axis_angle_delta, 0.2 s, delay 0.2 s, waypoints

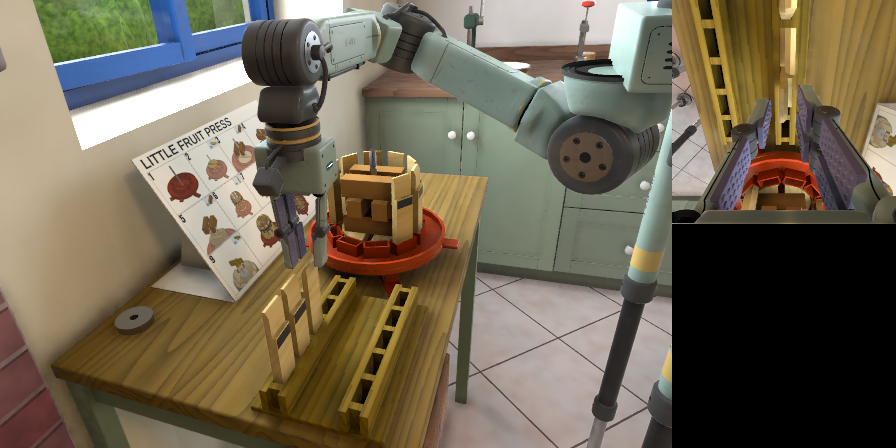R 578 239 946, 0 0 -100, 100 0 0, 23. Base. Camera 329 721 1259, 35 -82 -46, -93 -36 -7

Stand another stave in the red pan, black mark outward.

position: 0.1 0.0 -1.5; rotation: 0.50 0.76 -0.42 0.4; gripper: 0.0
base: 0.0 0.0 0.0
